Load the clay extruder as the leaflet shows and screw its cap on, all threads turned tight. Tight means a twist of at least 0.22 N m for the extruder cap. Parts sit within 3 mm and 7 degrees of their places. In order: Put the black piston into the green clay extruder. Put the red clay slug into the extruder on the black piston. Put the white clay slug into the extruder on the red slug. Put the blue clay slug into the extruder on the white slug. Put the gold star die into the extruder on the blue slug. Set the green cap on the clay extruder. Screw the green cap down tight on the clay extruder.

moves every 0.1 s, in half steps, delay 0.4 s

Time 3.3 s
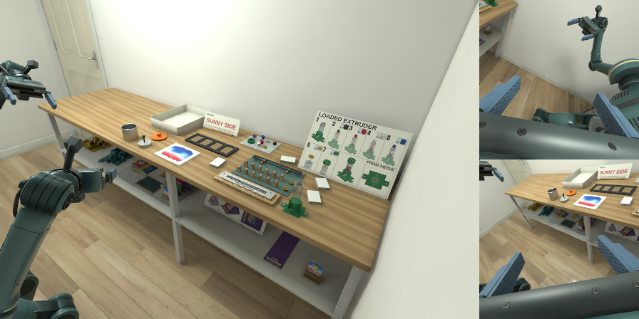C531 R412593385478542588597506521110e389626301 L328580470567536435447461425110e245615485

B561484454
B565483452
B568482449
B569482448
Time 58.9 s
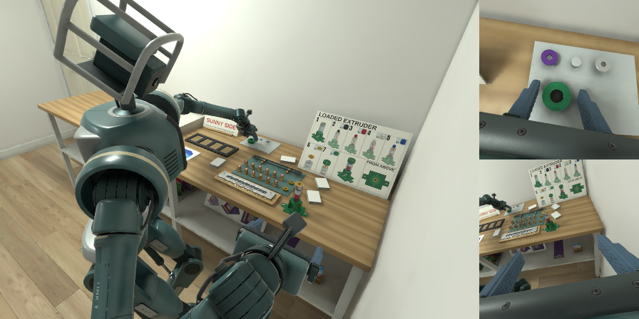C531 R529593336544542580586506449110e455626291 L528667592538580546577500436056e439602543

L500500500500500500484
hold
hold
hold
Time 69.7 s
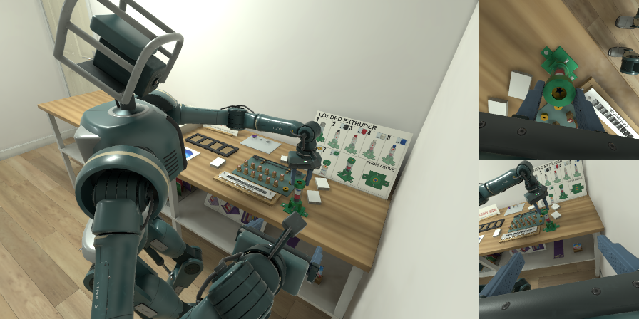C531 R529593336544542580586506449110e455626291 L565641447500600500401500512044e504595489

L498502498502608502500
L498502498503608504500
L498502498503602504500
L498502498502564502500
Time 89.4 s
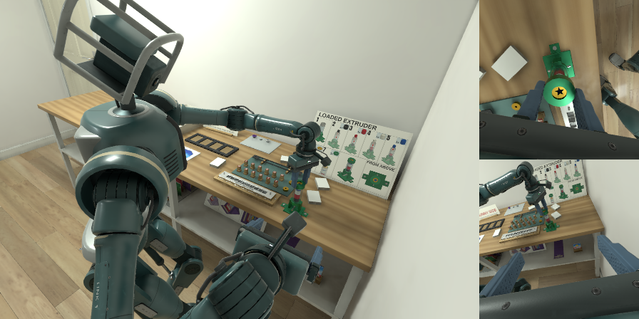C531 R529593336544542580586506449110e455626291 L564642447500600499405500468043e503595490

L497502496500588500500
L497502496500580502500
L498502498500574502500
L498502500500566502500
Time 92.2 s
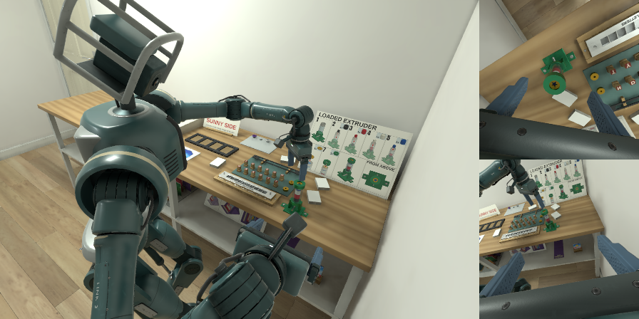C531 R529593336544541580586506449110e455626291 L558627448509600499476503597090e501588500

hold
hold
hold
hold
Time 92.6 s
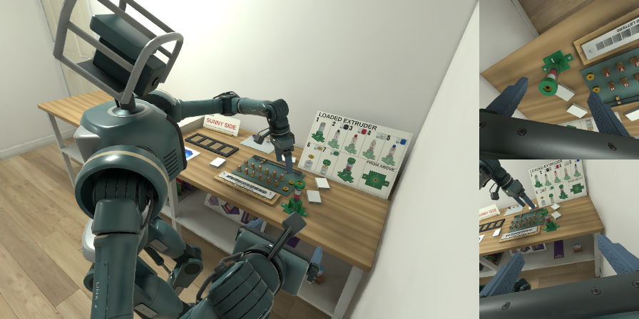C531 R529593336544542580586506449110e455626291 L548623449524597496477510597090e494589511

hold
hold
hold
hold
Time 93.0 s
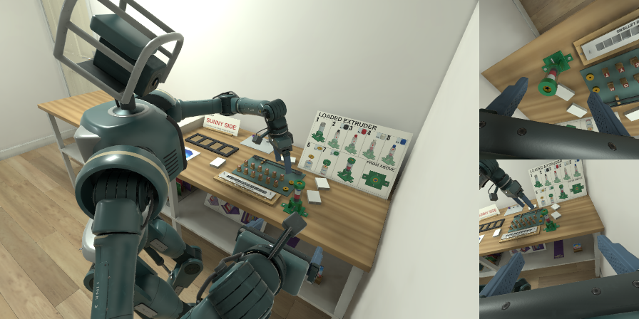C531 R529593336544542580586506449110e455626291 L548623449525597496477510597090e494589512

hold
hold
hold
hold
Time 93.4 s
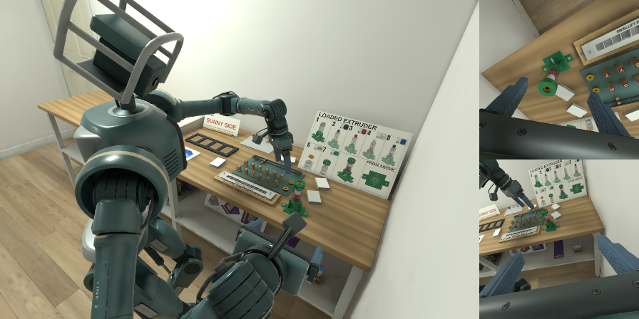C531 R529593336544542580586506449110e455626291 L548623449524597496477510597090e494589512

hold
hold
hold
hold
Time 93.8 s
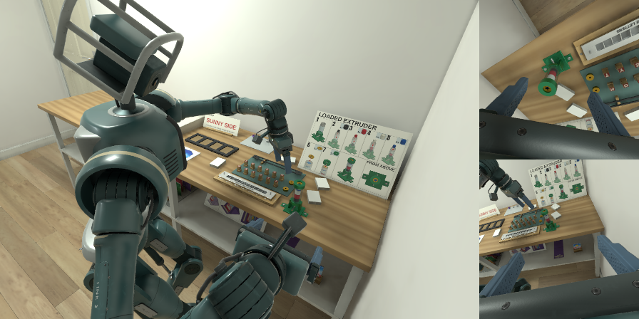C531 R529593336544542580586506449110e455626291 L548623449524597496477510597090e494589512

done
